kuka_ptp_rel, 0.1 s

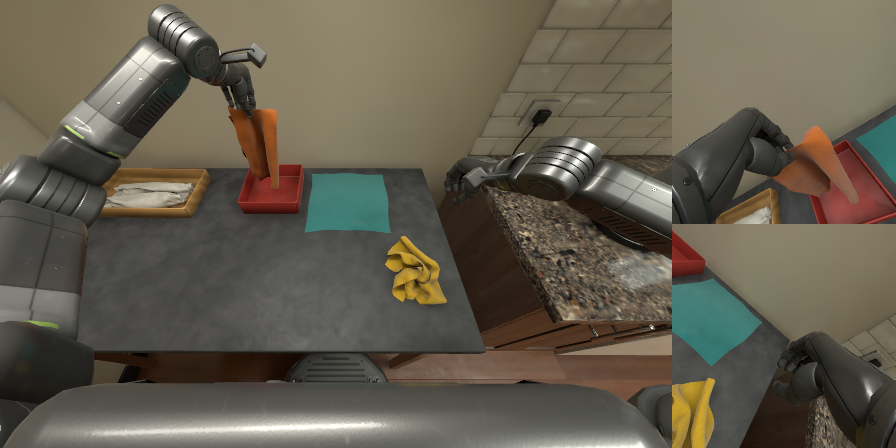R joints 67 74 -65 124 54 -62 48, 456 -288 202, 14 2 -99, 98 13 14, 22, tips 15 29 124, 21 65 125, 4 65 125, -13 65 122, -28 67 109. L joints 82 37 -60 83 48 -76 39, 646 218 316, 21 0 -98, -98 1 -21, 0, tips 15 -36 124, 21 -51 126, 2 -50 125, -13 -47 122, -28 -49 110. Torso joints 369. Base. Head 0 53. Camera 68 -1 593, 60 0 -80, 0 -100 0

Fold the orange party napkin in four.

R: GRIP(21.7)
L: PTP_REL {A1 0.02, A2 -0.85, A3 -0.07, A4 -1.72, A5 -0.33, A6 0.93, A7 -0.66}
